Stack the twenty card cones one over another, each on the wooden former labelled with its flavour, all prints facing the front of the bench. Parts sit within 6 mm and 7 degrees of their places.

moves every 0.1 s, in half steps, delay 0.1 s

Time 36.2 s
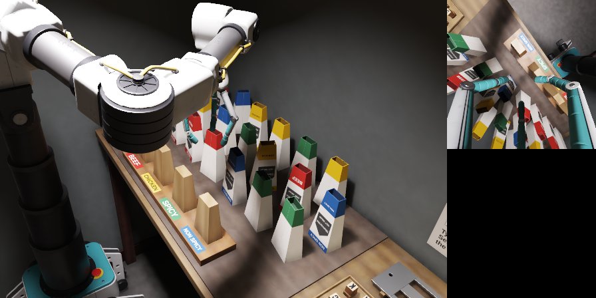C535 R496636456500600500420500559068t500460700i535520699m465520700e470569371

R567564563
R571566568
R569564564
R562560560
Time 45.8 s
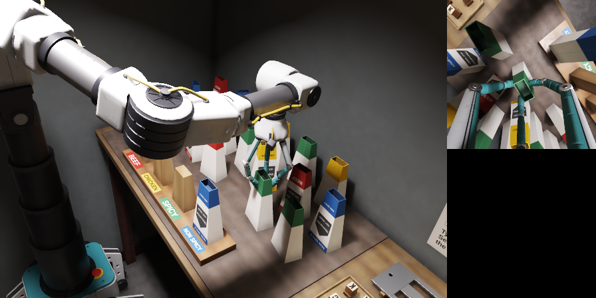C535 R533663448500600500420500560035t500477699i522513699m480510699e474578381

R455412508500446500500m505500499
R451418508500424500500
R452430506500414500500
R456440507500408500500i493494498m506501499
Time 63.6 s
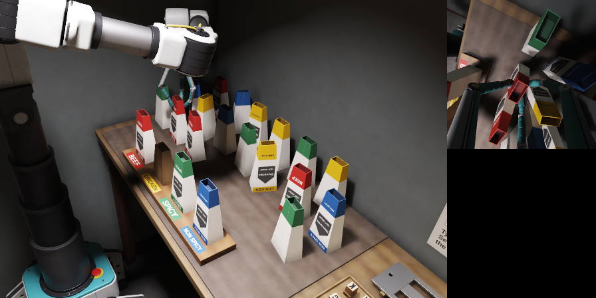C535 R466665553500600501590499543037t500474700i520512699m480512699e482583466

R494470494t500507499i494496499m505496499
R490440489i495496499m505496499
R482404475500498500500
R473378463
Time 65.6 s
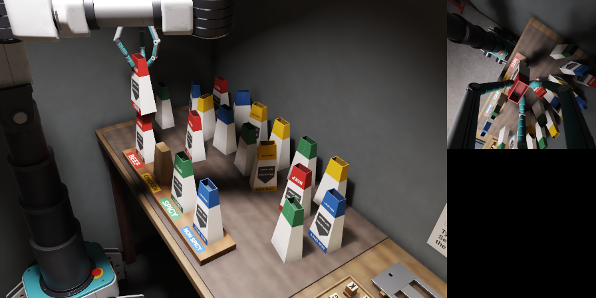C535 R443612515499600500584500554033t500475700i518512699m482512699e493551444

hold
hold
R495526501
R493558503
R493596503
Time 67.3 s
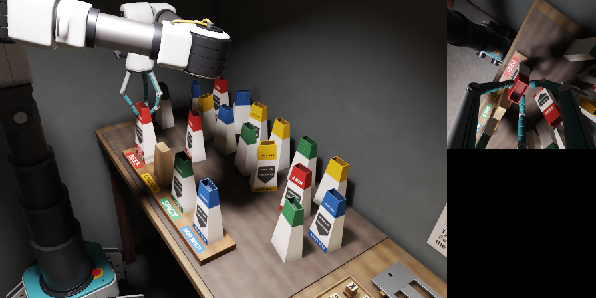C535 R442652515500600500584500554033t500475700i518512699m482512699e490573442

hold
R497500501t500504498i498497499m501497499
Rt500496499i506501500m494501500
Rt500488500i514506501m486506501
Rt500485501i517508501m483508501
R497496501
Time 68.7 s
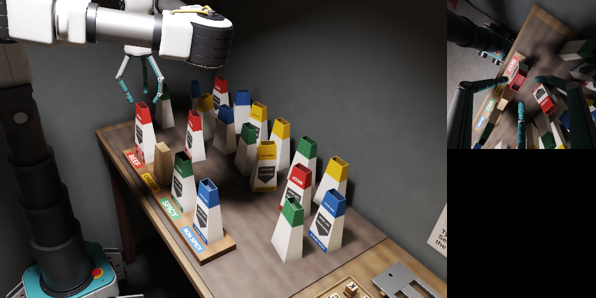C535 R443639516500600500584500554069t500459699i535520699m465520699e492566442

R610524531500516500500
R624550535500520500500
R627566537498520499500
R624572535499520497500
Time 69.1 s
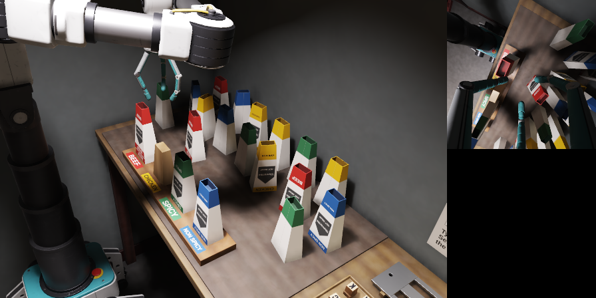C535 R458640520499600500588501547069t500459699i535520699m465520699e492566438

R616572532501518498500
R596562527
R570548519501508498500
R542528511
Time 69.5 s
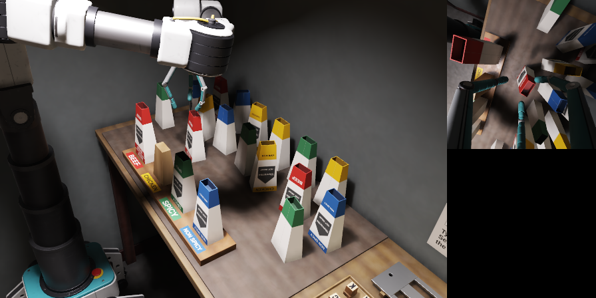C535 R477651525499600500592501538069t500459699i535520699m465520699e491570438

hold
hold
hold
hold
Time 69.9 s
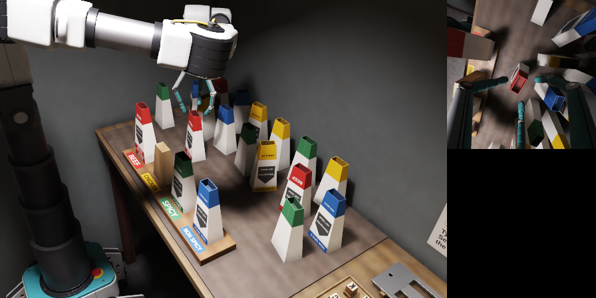C535 R483655527500600500593500537069t500459699i535520699m465520699e491572439

R497526501t500503500i498499500m502499500
R497552501t500508500i493496500m507496500
R496560500t500512500i490494500m510494500
R497548501t500512500i490494500m510494500
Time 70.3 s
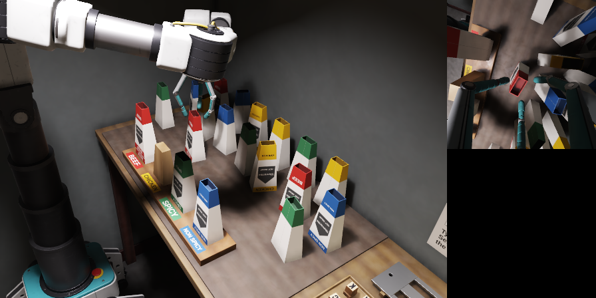C535 R483660527500600500593500537060t500465700i531518699m469518699e491573439

R497528501t500511500i490494500m510494500
Rt500504499i494497499m506497499
Rt500501500i499499500m501499500
Rt500502500i499499500m501499500
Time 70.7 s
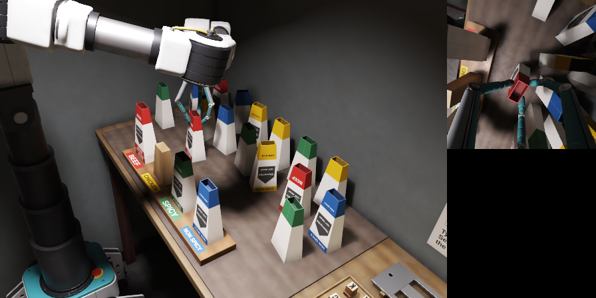C535 R483665527500600500593500537038t500474699i521513699m479513699e490576440

Rt500507499i494496499m506496499
R496494500i493495498m507495498
R493472500t500507498i493495498m507495498
R488444497
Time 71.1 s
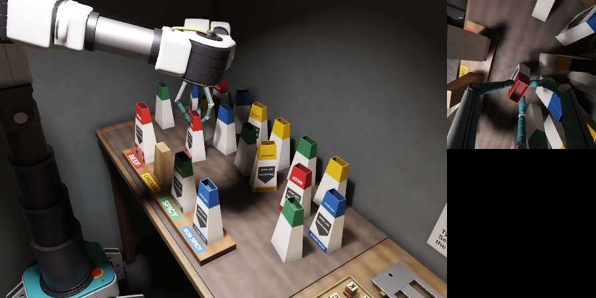C535 R483665526500600500593500537035t500475700i519512699m481512699e490576440

R477410496501498498500
R466386491500496500500e514442485
R456370488500492500500e512438491
R450366486497490501500e511436493
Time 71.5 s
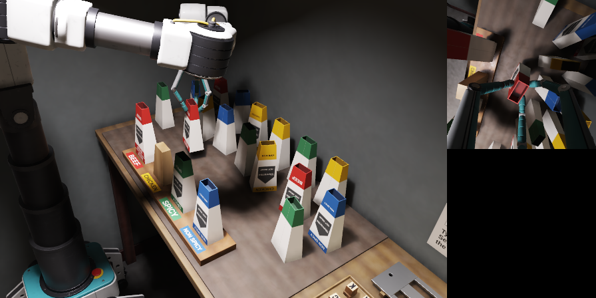C535 R480654526500600501593499538033t500475699i518512699m482512699e491571438

R445366486497490501500
R444364485499490502500
R444364485499490502500
R444364485500490500500
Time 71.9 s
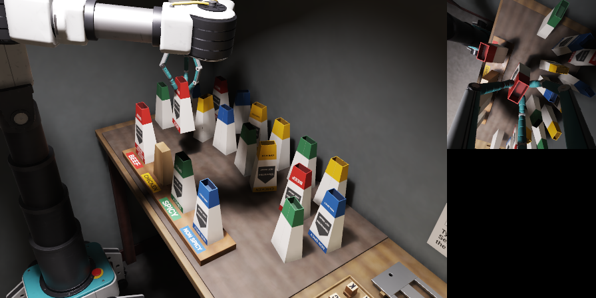C535 R472631524500600500590500543033t500475699i518512699m482512699e493561438

R444366485500488500500
R441368486497488501500
R431376482497488501500
R421392480497488501500
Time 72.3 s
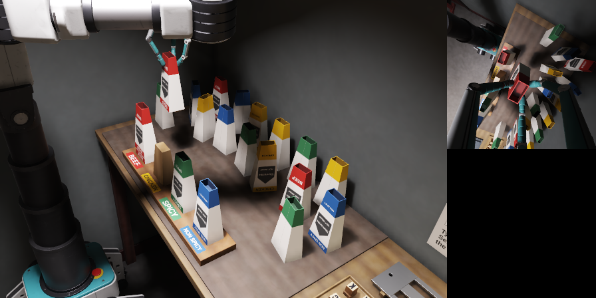C535 R463610521500600500588500548033t500475699i518512699m482512699e493552438

R407442477499490502500
R400492473499492502500e497494517
R411526477e499510513
R430534481e499512509
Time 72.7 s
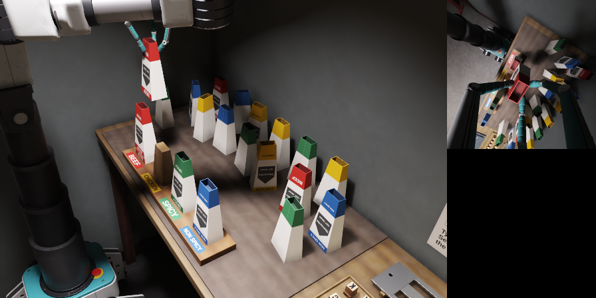C535 R449601517500600500585500553033t500475699i518512699m482512699e493546442

R456524488500498500500
hold
hold
hold
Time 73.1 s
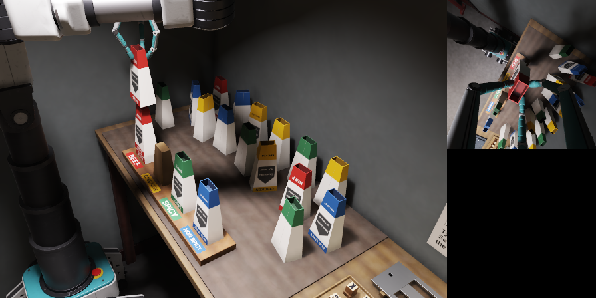C535 R443605515500600500584500554033t500475699i518512699m482512699e493547444

hold
R495526501497498501500
R493556503
R492596502498496499500
R493620503
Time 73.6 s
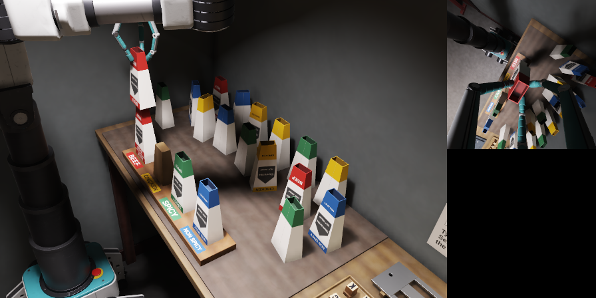C535 R442608515499600499584501554033t500475699i518512699m482512699e493549444

R495636501
R495640501
R496628500
R496608500
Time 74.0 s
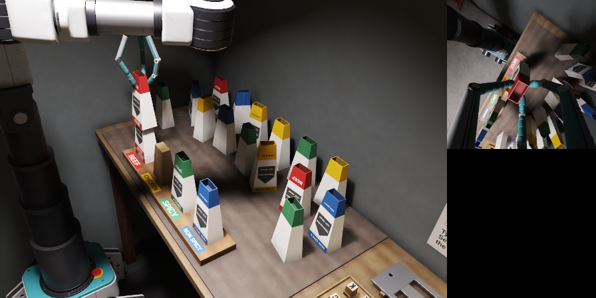C535 R442628515500600499583501556033t500475699i518512699m482512699e492560444

R496580500
R496554500
R496530502
R497514501
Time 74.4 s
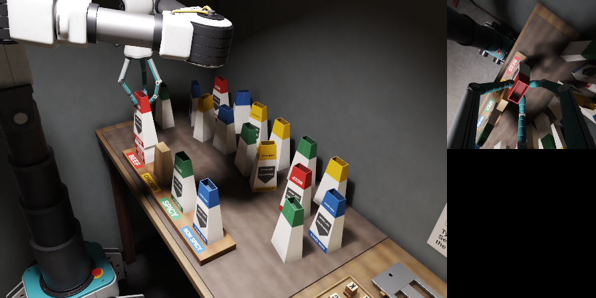C535 R442643515500600499583501556033t500475699i518512699m482512699e491568443

hold
hold
hold
Ri496496499
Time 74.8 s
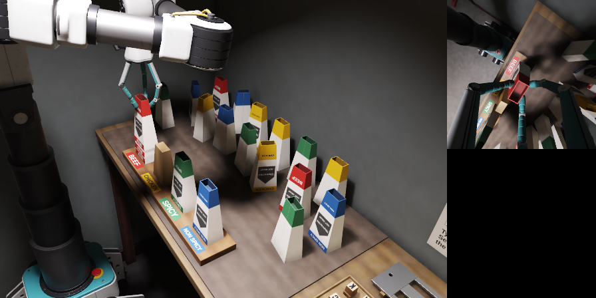C535 R442645515500600499583501556033t500475699i518512699m482512699e491569443

R497500501t500501499i501499499m499499499
Rt500491500i510504500m490504500
Rt500485500i516507501m484507501
R497496501t500486500i516507501m484507501
R497490501t500492500m491505500
R497468501i503502500m497502500
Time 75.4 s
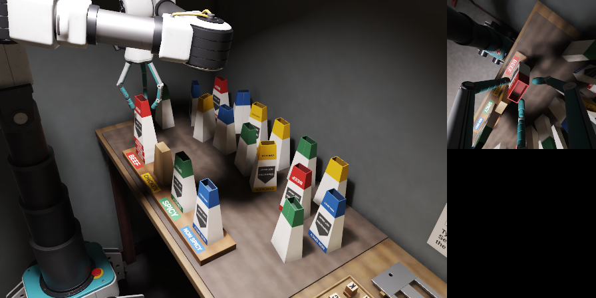C535 R442646515500600499583501556057t500464699i530517699m470517699e491569443

R497442501
R497416501
R500406504
R516422519500506500500
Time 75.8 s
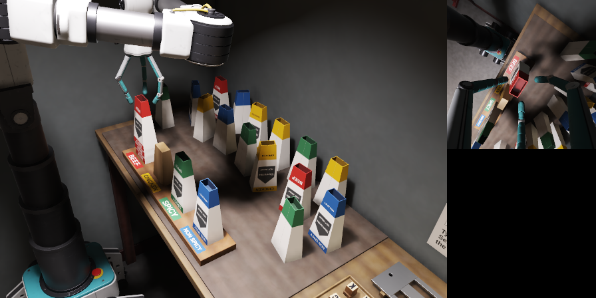C535 R442640515500600499583501556069t500459699i535520699m465520699e492565443

R540454538500516500500
R566492558500542500500e500490507
R584524574500566500500
R593546582500586500500
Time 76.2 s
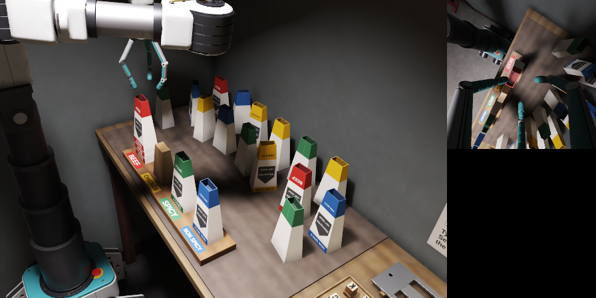C535 R447630520500600499587501549069t500459699i535520699m465520699e492561445

R595560583500594500500
R595568583501598498500
R595572583501598498500
R597572584502598497500
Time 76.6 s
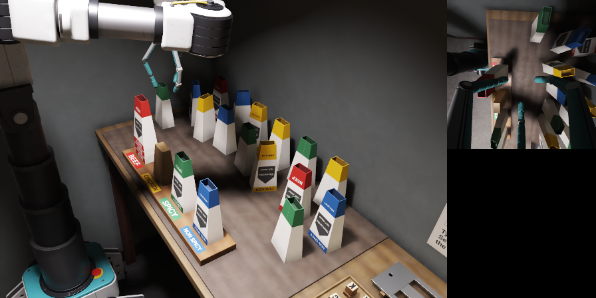C535 R462638533498600499600502503069t500459699i535520699m465520699e491564450

R595570583500598496500
R597562584500590496500
R593554582502580497500
R582540570502554497500
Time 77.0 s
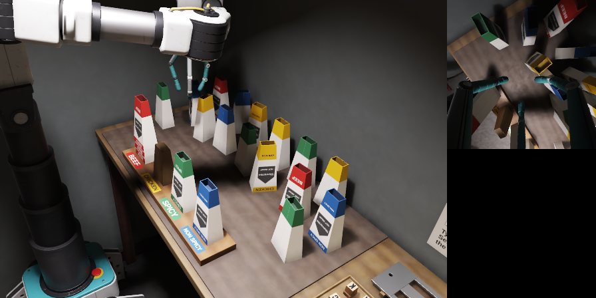C535 R477649546499600499588500452069t500459699i535520699m465520699e488570459

R563528554502532497500
R539514533
R517506517501504498500
R505500508
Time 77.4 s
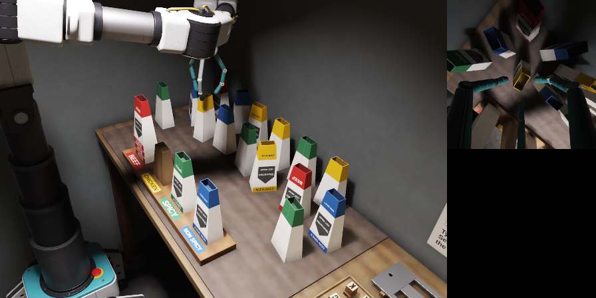C535 R488655555499600499574500433069t500459699i535520699m465520699e485572467

hold
hold
hold
R497526501t500502500i498498500m502499500
R496550500501502498500t500508500i493496500m507496500
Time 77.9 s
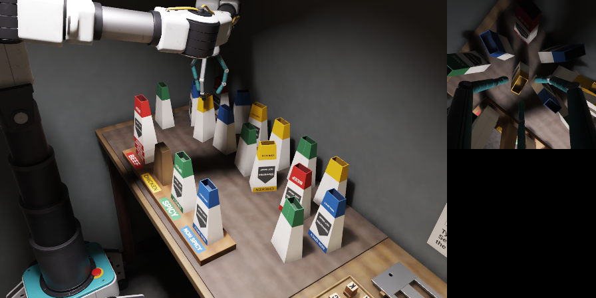C535 R490655556500600500574500432069t500459699i535520699m465520699e484572468

R496560500t500512500i490494500m510494500
R496548500t500512500i489494500m510494500
R496528500500500500500t500511500i490494500m510494500
Rt500504500i494497499m506497499
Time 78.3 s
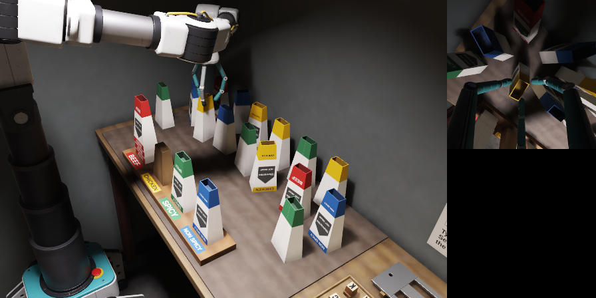C535 R490662556500600500573500432051t500469699i528516700m472516700e483576468

R497502501t500499500i499499500m501499500
Rt500501500i498498500m501499500
Rt500507499i494496499m506496499
R497494498i493495498m507495498
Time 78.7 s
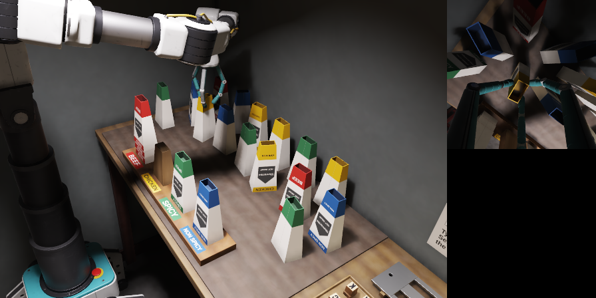C535 R490665556500600500573500432039t500473699i521513699m478513699e483577468

R493472491i493495498m507495498
R487446478500498500500t500506498
R478418454500486500500
R468402429500470500500
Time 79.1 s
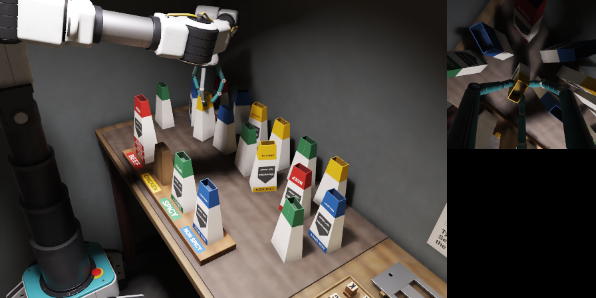C535 R490662555500600500573500432033t500475700i518512699m482512699e484576467

R458398410500450500500
R454398398500436500500
R452400394499428502500
R451400391499424502500
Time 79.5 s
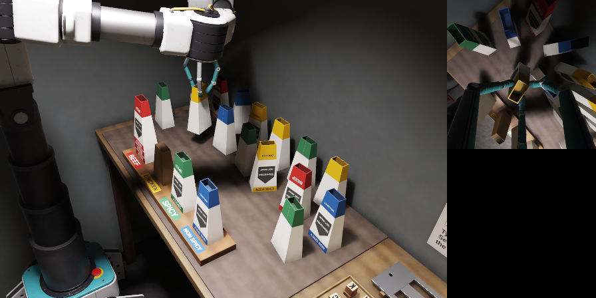C535 R485647543501600501586500449033t500475699i517512699m482512699e490568454

R451402391497422501500
R450402393497422501500
R449406390497422501500
R449414388496420502500
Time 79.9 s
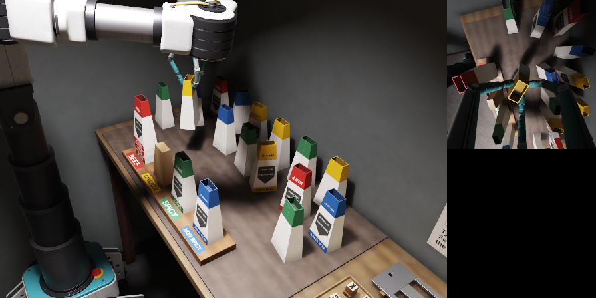C535 R477632526500600501599500488033t500475699i517512699m482512699e493561438

R445436381498418503500
R441464373498420503500
R440494371499430502500
R442514374497446501500
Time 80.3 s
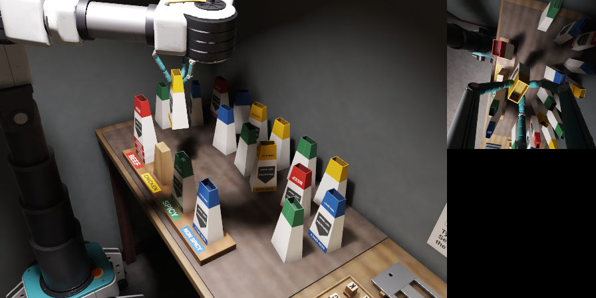C535 R470621508499600501595500531033t500475699i517512699m482512699e493556422

R451520396497466501500
R461520421
R475512452
hold
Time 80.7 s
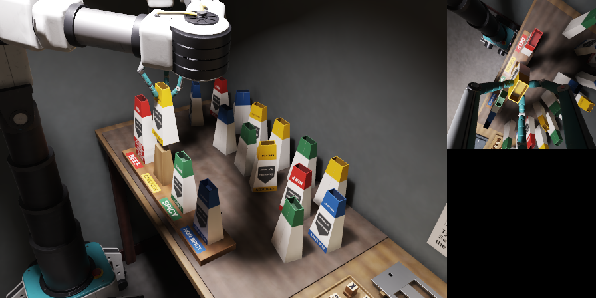C535 R462623490499600500585500553033t500475699i517512699m482512699e490557407

hold
hold
hold
R496522500
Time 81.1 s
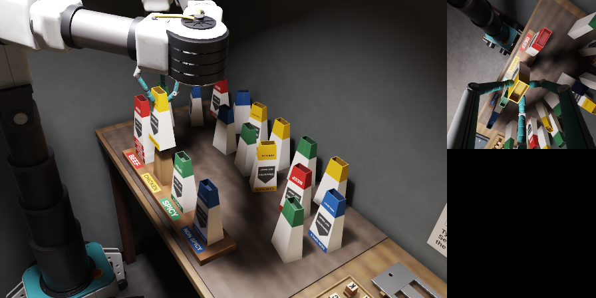C535 R461624487499600500584501554033t500475699i517512699m482512699e489558404

R494548499501500498500e494512487
R494582499
R496604500
R495618501
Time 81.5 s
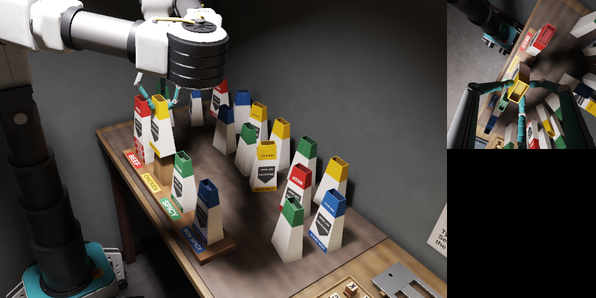C535 R460632487499600500584501554033t500475699i517512699m482512699e489559404

R496622502
R496612500
R496594500
R496568500
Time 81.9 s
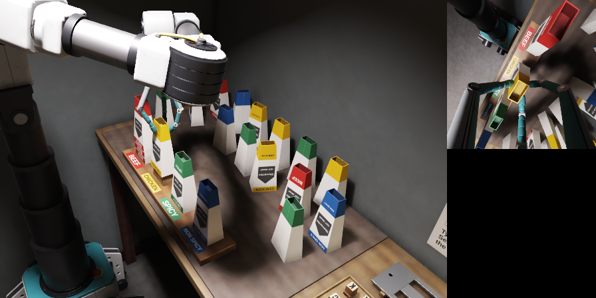C535 R460651487499600500584501554033t500475699i517512699m482512699e488567404

R497546501
hold
hold
R497502501
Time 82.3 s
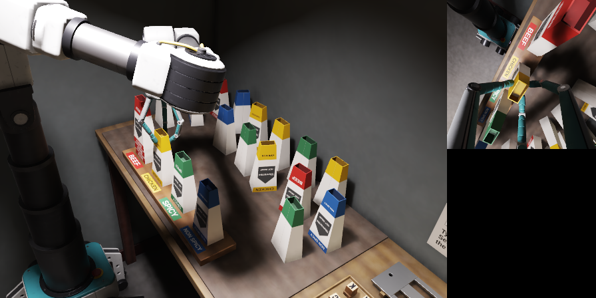C535 R460659487499600500584501554033t500475699i517512699m482512699e487572404

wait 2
R497500501t500504499i498497499m502497499
Rt500497500i506501500m494502500
Rt500488501i515507501m486507501
Rt500486501i517508501m483508501
Rt500488500i513507500
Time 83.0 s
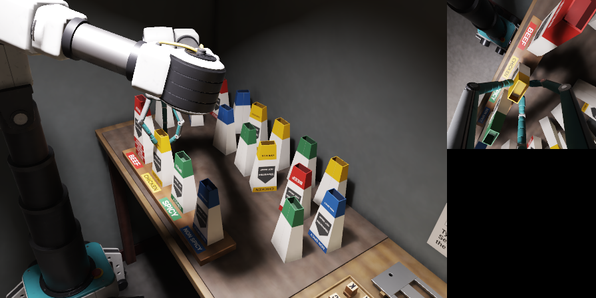C535 R460659487500600500584500554043t500471699i523514699m477514699e487572404

R496490502
R496468502
R497442501
R497416501
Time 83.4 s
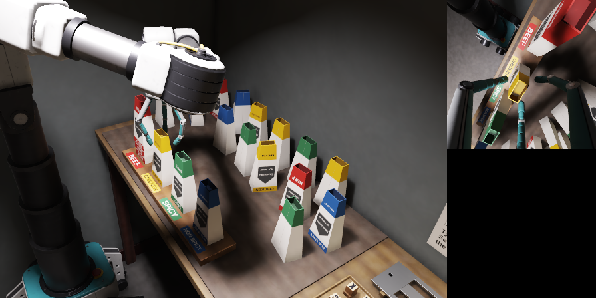C535 R460658487500600500584500554069t500459699i535521699m465520699e487572404

R495406504
R501420526498502499500
R506446552498506499500e518476548
R512468589498522499500
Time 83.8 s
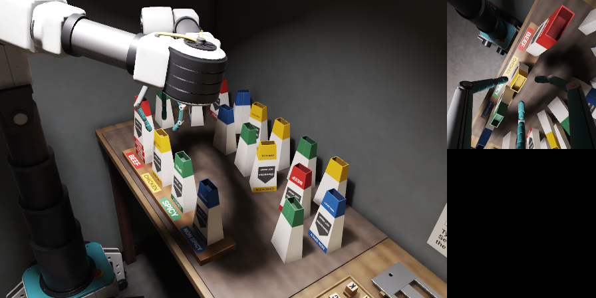C535 R460645487500600500584500554069t500459699i535521699m465520699e488567404

R518480618500538500500
R519492635500554500500
R521500641501562498500
R520508642501568498500
